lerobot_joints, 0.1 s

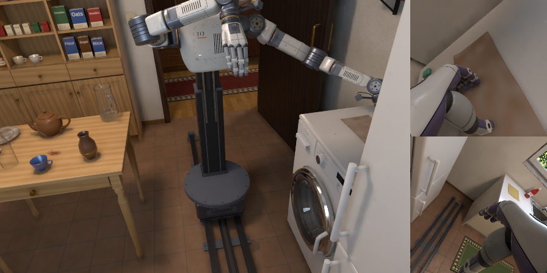R joints 110 12 -80 83 -108 94 -112, 591 25 1299, 0 0 -100, 100 0 0, 96, tips 15 -12 123, 21 106 124, 4 106 125, -13 107 122, -28 104 102. L joints 27 56 -12 45 76 -50 -36, 542 674 869, 0 0 -100, -100 -7 0, 74, tips 15 -3 124, 21 -91 126, 4 -91 125, -13 -92 121, -28 -92 108. Torso joints 782. Base. Camera 1537 -205 1678, -82 8 -56, 15 99 -7
{"right_j1.pos": 109.5, "right_j2.pos": 12.5, "right_j3.pos": -79.7, "right_j4.pos": 82.5, "right_j5.pos": -107.8, "right_j6.pos": 93.9, "right_j7.pos": -112.1, "right_grip.pos": 100, "right_thumb_x.pos": 14.9, "right_thumb_y.pos": -12.0, "right_thumb_z.pos": 123.1, "right_index_x.pos": 21.1, "right_index_y.pos": 105.6, "right_index_z.pos": 124.2, "right_middle_x.pos": 3.9, "right_middle_y.pos": 106.3, "right_middle_z.pos": 125.3, "right_ring_x.pos": -12.5, "right_ring_y.pos": 106.7, "right_ring_z.pos": 121.6, "right_little_x.pos": -28.1, "right_little_y.pos": 104.4, "right_little_z.pos": 102.2, "left_j1.pos": 27.0, "left_j2.pos": 56.3, "left_j3.pos": -11.6, "left_j4.pos": 45.0, "left_j5.pos": 76.5, "left_j6.pos": -49.9, "left_j7.pos": -36.0, "left_grip.pos": 77, "left_thumb_x.pos": 14.6, "left_thumb_y.pos": -2.6, "left_thumb_z.pos": 124.3, "left_index_x.pos": 20.5, "left_index_y.pos": -91.1, "left_index_z.pos": 125.6, "left_middle_x.pos": 4.0, "left_middle_y.pos": -91.2, "left_middle_z.pos": 125.2, "left_ring_x.pos": -12.8, "left_ring_y.pos": -91.5, "left_ring_z.pos": 121.3, "left_little_x.pos": -28.1, "left_little_y.pos": -92.4, "left_little_z.pos": 108.1, "t1.pos": 781.9, "forward.pos": 0.0, "left.pos": 0.0, "turn_left.pos": 0.0}

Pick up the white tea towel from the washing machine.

{"right_j1.pos": 109.5, "right_j2.pos": 12.5, "right_j3.pos": -79.7, "right_j4.pos": 82.5, "right_j5.pos": -107.8, "right_j6.pos": 93.9, "right_j7.pos": -112.1, "right_grip.pos": 100, "right_thumb_x.pos": 14.9, "right_thumb_y.pos": -12.0, "right_thumb_z.pos": 123.1, "right_index_x.pos": 21.1, "right_index_y.pos": 105.6, "right_index_z.pos": 124.3, "right_middle_x.pos": 3.9, "right_middle_y.pos": 106.3, "right_middle_z.pos": 125.3, "right_ring_x.pos": -12.6, "right_ring_y.pos": 106.7, "right_ring_z.pos": 121.6, "right_little_x.pos": -28.2, "right_little_y.pos": 104.3, "right_little_z.pos": 102.2, "left_j1.pos": 27.5, "left_j2.pos": 55.6, "left_j3.pos": -11.6, "left_j4.pos": 43.8, "left_j5.pos": 76.5, "left_j6.pos": -49.5, "left_j7.pos": -37.0, "left_grip.pos": 77, "left_thumb_x.pos": 14.5, "left_thumb_y.pos": -2.5, "left_thumb_z.pos": 124.3, "left_index_x.pos": 20.6, "left_index_y.pos": -91.0, "left_index_z.pos": 125.6, "left_middle_x.pos": 4.0, "left_middle_y.pos": -91.0, "left_middle_z.pos": 125.1, "left_ring_x.pos": -12.8, "left_ring_y.pos": -91.3, "left_ring_z.pos": 121.3, "left_little_x.pos": -28.0, "left_little_y.pos": -92.4, "left_little_z.pos": 108.4, "t1.pos": 781.9, "forward.pos": -0.2, "left.pos": 0.0, "turn_left.pos": 0.0}
